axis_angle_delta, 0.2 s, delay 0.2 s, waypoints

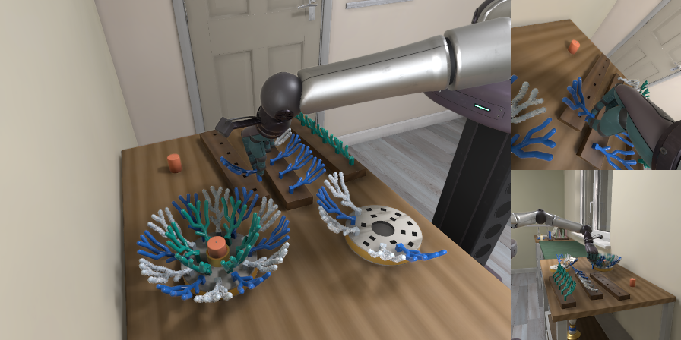R 619 -48 93, -4 0 -100, 9 -100 0, 0, tips 15 35 124, 16 56 126, 7 44 65, -10 41 57, -22 41 52. Base. Camera 810 531 508, -25 -78 -57, -94 34 -6

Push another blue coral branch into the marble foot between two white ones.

position: -5.0 9.0 6.0; rotation: -0.10 -0.38 0.92 6.4; thumb: 0.2 1.4 -0.5; index: 0.3 -1.4 -0.6; middle: 0.0 0.1 -0.2; ring: 0.0 0.1 -0.1; little: 0.0 0.0 -0.1
base: -0.1 0.0 0.0
